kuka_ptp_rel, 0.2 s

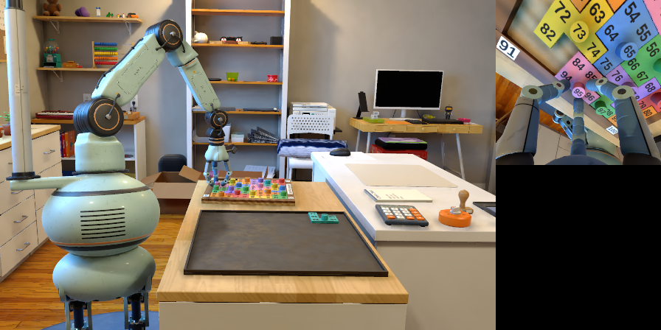R joints 65 36 112 23 28 100, 166 -427 757, 3 -2 -100, -100 9 -3, 29, tips 0 -23 147, 20 11 147, -18 11 146. Torso joints 190. Base. Camera -1521 -6 1197, 93 -30 -21, -30 -95 2

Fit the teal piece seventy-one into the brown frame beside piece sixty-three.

PTP_REL {A1 0.61, A2 -2.14, A3 -0.05, A4 -1.44, A5 2.15, A6 1.07}
GRIP(31.9)
SET_thumb({thumb_x 0.0, thumb_y -2.1, thumb_z -0.1})
SET_index({index_x 2.1, index_y 2.2, index_z -0.1})
SET_middle({middle_x -3.5, middle_y 2.3, middle_z 1.0})
